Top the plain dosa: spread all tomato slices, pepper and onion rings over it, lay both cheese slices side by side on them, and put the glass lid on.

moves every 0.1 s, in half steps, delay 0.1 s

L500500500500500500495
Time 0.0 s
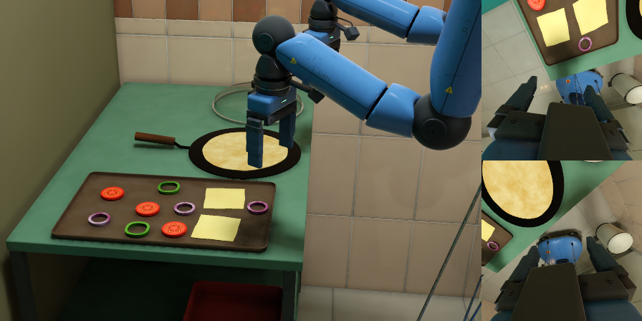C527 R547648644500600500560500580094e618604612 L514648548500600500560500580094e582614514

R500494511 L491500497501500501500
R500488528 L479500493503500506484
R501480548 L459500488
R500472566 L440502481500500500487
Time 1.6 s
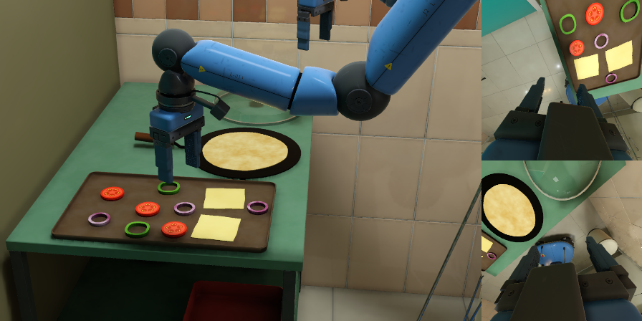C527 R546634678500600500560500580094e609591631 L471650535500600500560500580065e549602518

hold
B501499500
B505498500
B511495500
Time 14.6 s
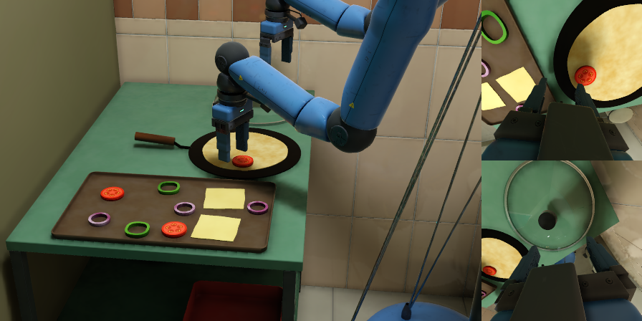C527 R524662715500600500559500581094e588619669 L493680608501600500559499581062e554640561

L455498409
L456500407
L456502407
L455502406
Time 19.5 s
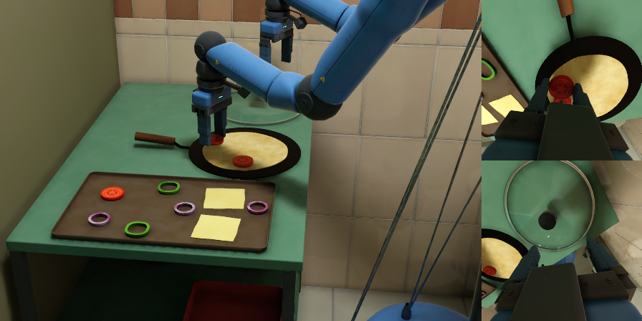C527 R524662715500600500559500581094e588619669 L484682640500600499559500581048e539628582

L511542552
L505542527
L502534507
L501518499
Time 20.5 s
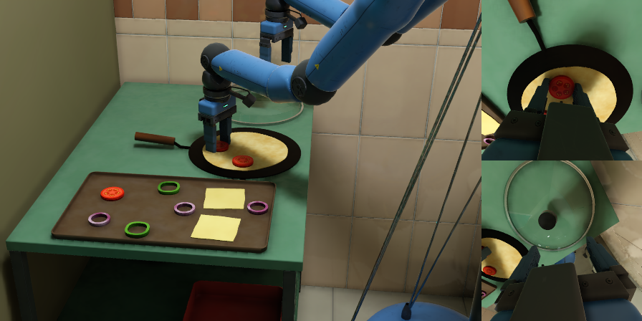C527 R524662715500600500559500581094e588619669 L485692647500600500559500581048e537625587

hold
hold
L499496499
L497476497
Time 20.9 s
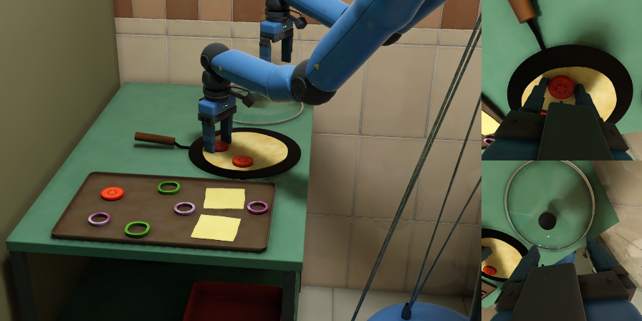C527 R524662715500600500559500581094e588619669 L485692647500600500559500581057e537625587

L494456492
L473452471
L450456448500500500503
L437470433501500501500
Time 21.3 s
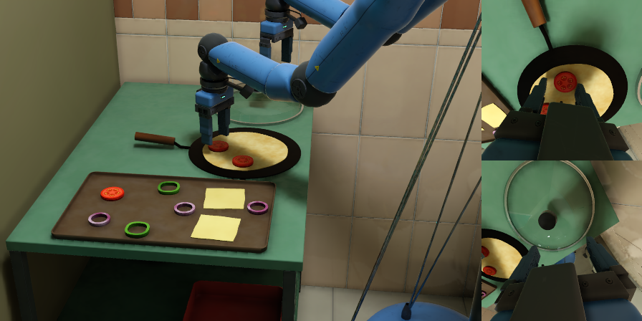C527 R524662715500600500559500581094e588619669 L482684644500600500559500581057e537625585

L431486428503500503505
L428494428501500504500
L428496428501500504507
L428498428501500504500
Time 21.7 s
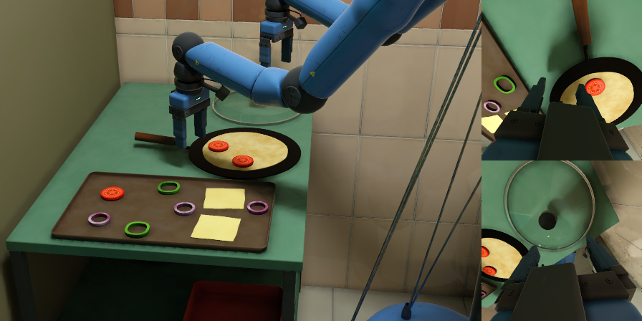C527 R524662715500600500559500581094e588619669 L467680629498600502559500581062e531626579

L430500429503500506500
L428500428503500506500
L430500426503500506500
L428502428
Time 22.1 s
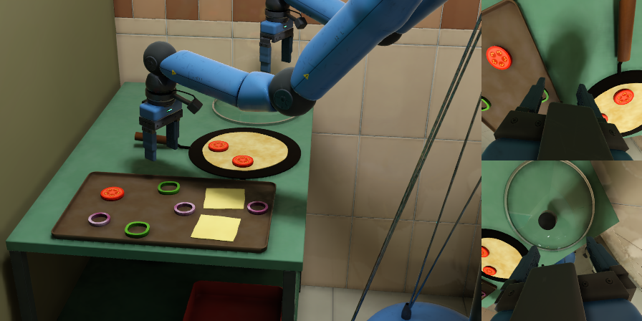C527 R524662715500600500559500581094e588619669 L451680612495600504559500581064e524624572

L428506428503500503500
L432506432
L440508436500500503500
L453508451
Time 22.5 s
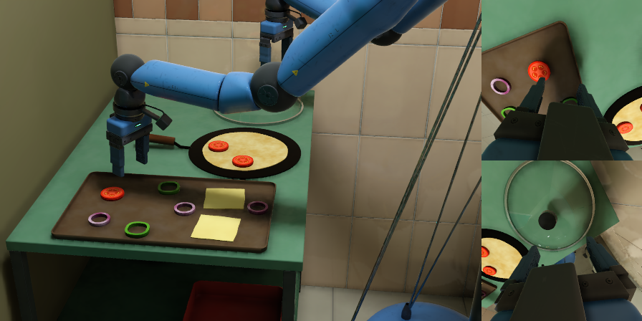C527 R524662715500600500559500581094e588619669 L434681595493600506559499581064e512617565

L468508467
L486508483
L496508496
hold
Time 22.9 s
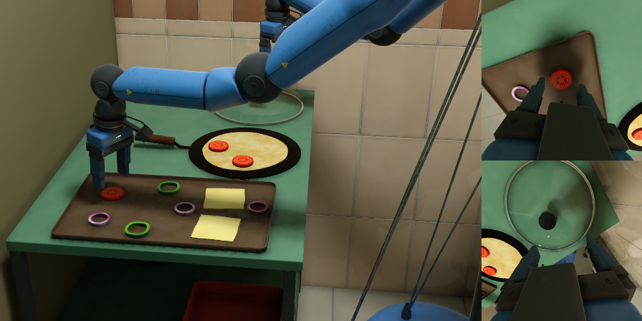C527 R524662715500600500559500581094e588619669 L428684588492600506559500581064e509614564

hold
hold
hold
L500520500
L499538501
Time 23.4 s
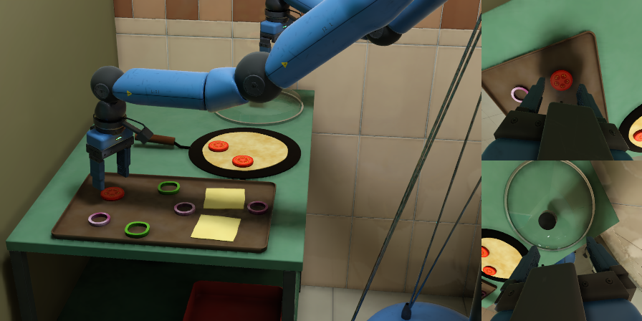C527 R524662715500600500559500581094e588619669 L428684588492600506559500581064e508613564

L499538501
L499528501
L500516500
hold
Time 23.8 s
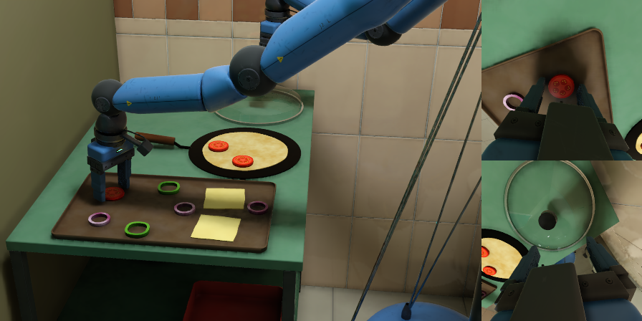C527 R524662715500600500559500581094e588619669 L427692588492600506559500581064e506610565

hold
L500500500501500501483
L500500500
hold
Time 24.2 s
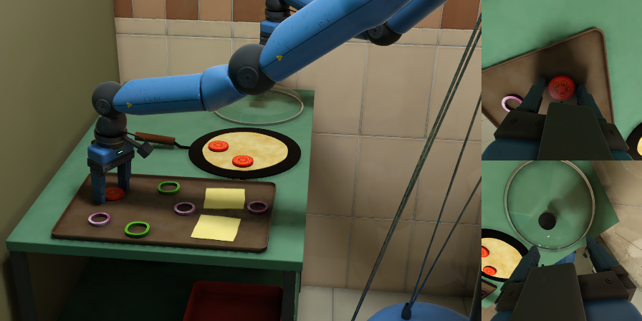C527 R524662715500600500559500581094e588619669 L427693589492599506559500581064e506610564

hold
hold
hold
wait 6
L500476503
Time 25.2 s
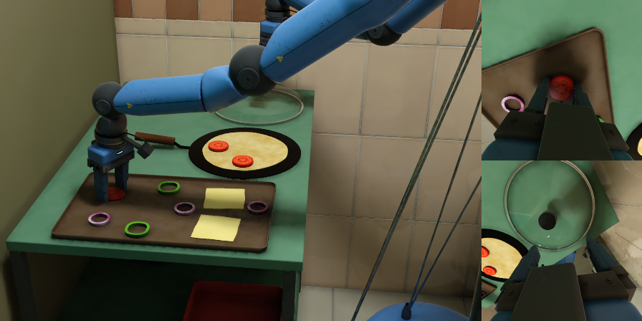C527 R524662715500600500559500581094e588619669 L427692589492599506559500581048e506611564

L507454507
L533448526
L559452546
L573466560
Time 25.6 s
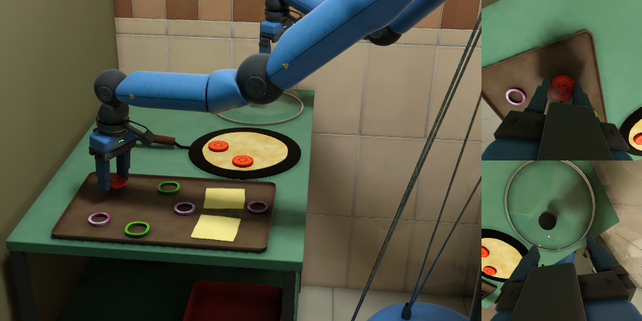C527 R524662715500600500559500581094e588619669 L430685591491599506559500581048e511616564

L579482565
L582494568
L582500568
L582502565
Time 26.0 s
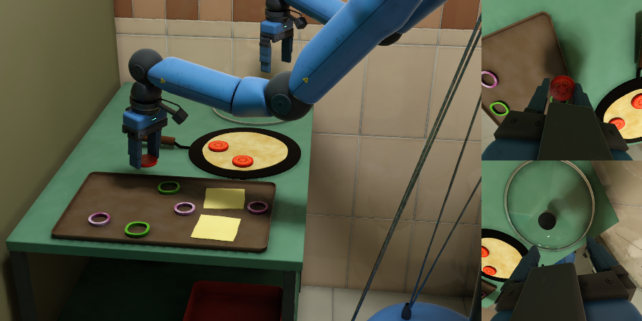C527 R524662715500600500559500581094e588619669 L449679607491599506559500581048e528627569

L582500565
L580500567
L580500567
L582500565
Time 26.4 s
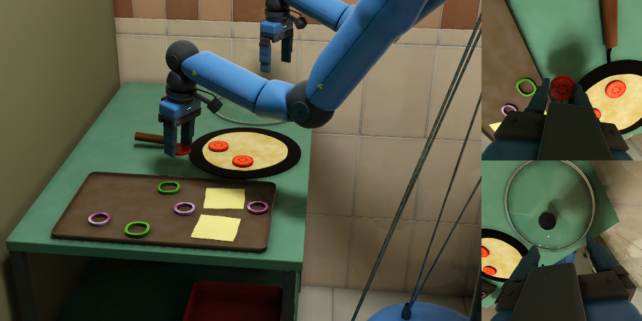C527 R524662715500600500559500581094e588619669 L467680622491599506559500581048e538632573

L582500565
L580498567
L580498567
L580500567
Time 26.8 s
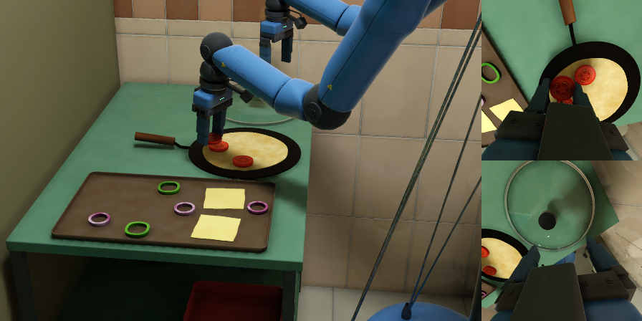C527 R524662715500600500559500581094e588619669 L483680635491599506559500581048e544633575

L579504565
L579510565
L576518562
L562530549
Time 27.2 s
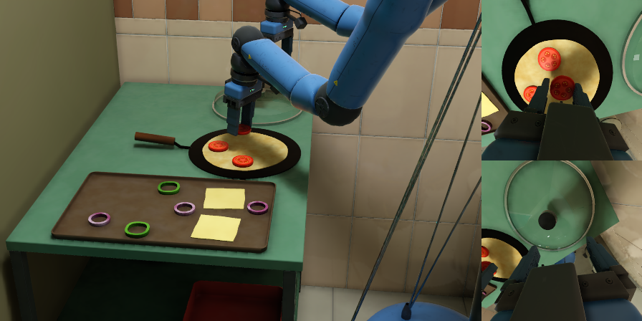C527 R524662715500600500559500581094e588619669 L503681652491599506559500581048e551633582

L543542533
L521542518
L507532507
L500516500
